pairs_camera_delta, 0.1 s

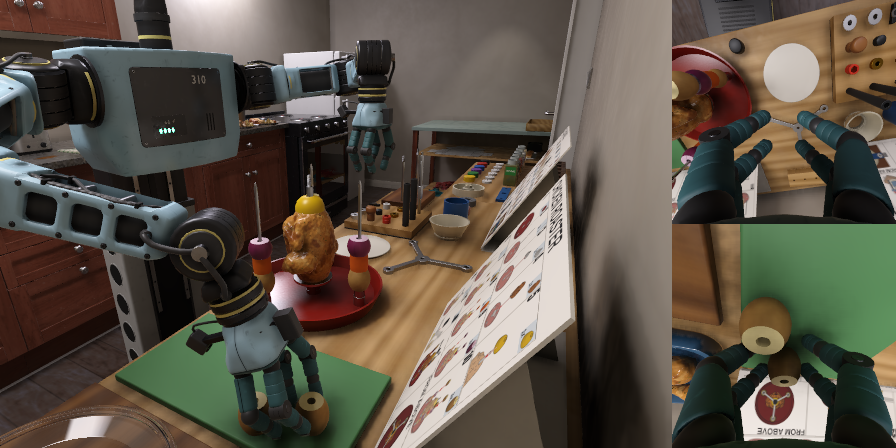R -49 217 464, 38 90 23, 23 -33 91, 36, tips 18 -26 131, 19 26 132, -19 25 132, -19 -25 132. L 79 -132 878, 2 94 34, 65 -27 71, 27, tips 18 21 131, 19 -22 131, -19 -21 131, -19 21 131. Base. Camera 1197, -2 -94 -34

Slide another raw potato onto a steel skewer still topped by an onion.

R: position x=+0 y=-8 z=-2 grip=-1 thumb thumb_x=+0 thumb_y=+0 thumb_z=+0 index index_x=+0 index_y=+1 index_z=+0 middle middle_x=+0 middle_y=-5 middle_z=+0 ring ring_x=+0 ring_y=+4 ring_z=-1 | L: position x=+0 y=+0 z=+0 rotation rx=+0.0 ry=+0.0 rz=+0.1 grip=-1 thumb thumb_x=+0 thumb_y=+0 thumb_z=+0 index index_x=+0 index_y=+1 index_z=+0 middle middle_x=+0 middle_y=+0 middle_z=+0 ring ring_x=+0 ring_y=+0 ring_z=+0
